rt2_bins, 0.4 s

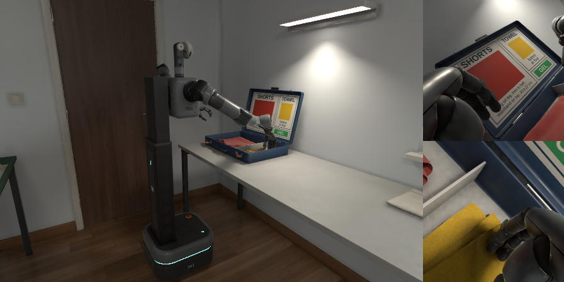R 640 -222 45, -29 -8 -95, 95 11 -30, 41, tips 17 18 123, 26 76 125, 6 76 125, -15 76 121. L 439 310 215, 51 -40 -76, -60 47 -65, 40, tips 16 -18 124, 26 -75 125, 6 -75 125, -15 -76 121. Base. Camera -612 -1502 561, 50 83 -26, 86 -52 0

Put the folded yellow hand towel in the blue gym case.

0 126 131 145 134 112 174 132 128 127 128 128 128 127 128 129 128 128 129 128 128 128 128 128 128 128 147 128 128 128 128 128 128 128 128 128 128 128 128 128 128 128
